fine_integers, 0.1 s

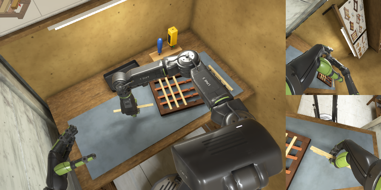R 474 -208 96, 15 -39 -91, -64 66 -39, 7, tips 15 35 124, 24 57 126, 7 57 125, -10 42 56, -22 42 51. L 387 108 479, -20 -98 9, -97 21 10, 96, tips 15 12 123, 21 -106 124, 4 -106 125, -13 -107 122, -28 -104 102. Base. Camera 95 140 1078, 35 -37 -86, -80 -60 -6
47381,-20814,9579,11059,-28588,6792,708,1477,3490,12425,2363,5662,12572,662,5733,12524,-993,4248,5603,-2181,4199,5064,38696,10791,47921,10494,-11703,10123,9600,1502,1199,12308,2111,-10565,12424,398,-10618,12530,-1256,-10691,12154,-2815,-10436,10222,0,0,0

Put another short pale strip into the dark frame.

46426,-23012,9534,12793,-28218,8331,0,1681,5128,11868,2192,4798,12268,550,4945,12137,-1005,4268,5590,-2128,4159,5090,38693,10792,47924,10495,-11717,10132,9600,1499,1195,12310,2112,-10563,12425,398,-10616,12531,-1257,-10692,12153,-2816,-10435,10223,-6,2,0
